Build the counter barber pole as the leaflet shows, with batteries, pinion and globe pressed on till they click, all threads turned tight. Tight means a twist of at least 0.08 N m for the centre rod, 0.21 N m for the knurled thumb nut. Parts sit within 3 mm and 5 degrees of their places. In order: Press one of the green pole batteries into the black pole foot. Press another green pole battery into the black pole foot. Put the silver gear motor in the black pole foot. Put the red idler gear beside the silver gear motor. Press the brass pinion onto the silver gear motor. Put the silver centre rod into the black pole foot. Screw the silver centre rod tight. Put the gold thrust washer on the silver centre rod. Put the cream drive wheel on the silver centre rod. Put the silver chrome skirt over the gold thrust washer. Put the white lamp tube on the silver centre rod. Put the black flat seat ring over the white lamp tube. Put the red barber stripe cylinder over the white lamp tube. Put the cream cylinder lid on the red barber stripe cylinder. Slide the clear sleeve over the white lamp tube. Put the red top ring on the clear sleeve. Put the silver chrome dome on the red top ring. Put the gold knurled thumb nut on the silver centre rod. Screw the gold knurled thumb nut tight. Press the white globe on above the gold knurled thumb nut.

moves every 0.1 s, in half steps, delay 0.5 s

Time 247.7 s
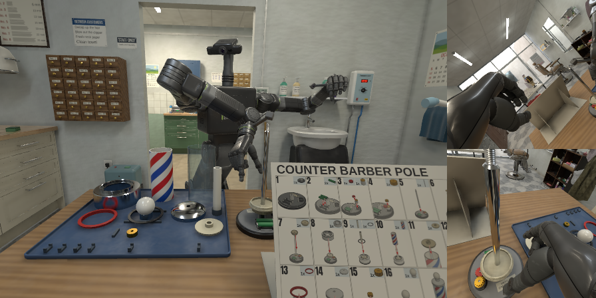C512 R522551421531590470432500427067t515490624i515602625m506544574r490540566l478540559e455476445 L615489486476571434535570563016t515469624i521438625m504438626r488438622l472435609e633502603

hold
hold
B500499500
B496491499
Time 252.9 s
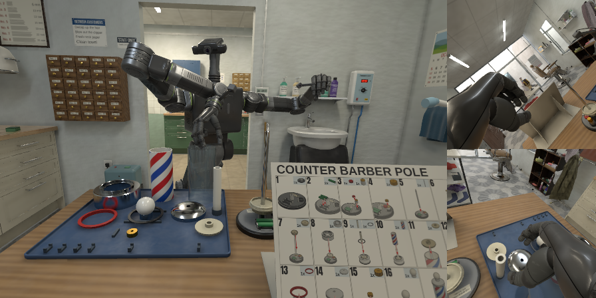C512 R485530440525591466421498438054t515514625i523583625m506582625r490540566l478540559e424461452 L596489484475571434536570562016t515469624i521438625m504438626r488438622l472435609e616502600

R455494512509572509500t500501500i500499500m500499500r500499500l501499500e513500498
R459496508509572509500r500500501e506506495
R461500507510570506500r500500501l500500501e498510492
R462500506510570506500m500501500e489512492
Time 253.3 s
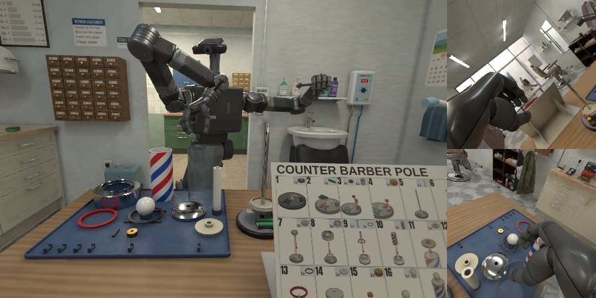C512 R472522450505592462404494473046t515516625i523577625m506577625r490540566l478540559e428447460 L596489484475571434536570562016t515469624i521438625m504438626r488438622l472435609e616502600

R460498505510568506500e478514493
R459500503512570505500e471516492
R459500503511568503500e461520493
R457500504510568502500e446528492
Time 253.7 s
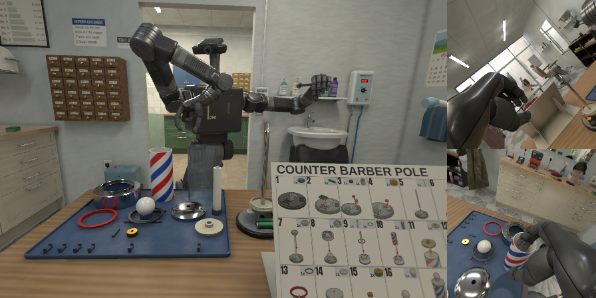C512 R464522452483594470403489519043t515518624i523576625m506575625r490540566l479539559e429448460 L596489484475571435536570562016t515469624i521438625m504438626r488438622l472435609e616502600

R455500505511570499500
R455498505511570499500
R454498503511570499500
R455500505510568497500e414546508
